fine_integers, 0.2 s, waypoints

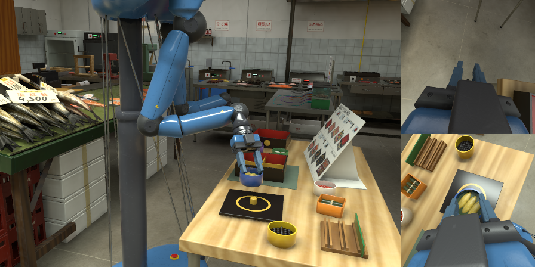R 269 -384 940, 3 -67 -74, -100 -5 0, 50. L 472 535 900, 36 62 -69, 87 -50 0, 27. Base. Camera -138 -1411 1345, 21 94 -25, 98 -21 2
26890,-38422,94001,18443,-17518,7086,4982,47150,53475,90003,-22307,-12951,-9488,2651,0,0,0

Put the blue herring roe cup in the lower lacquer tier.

27277,-35530,94048,20070,-16111,7692,5157,47154,53470,90002,-22310,-12950,-9490,2651,13,5,2
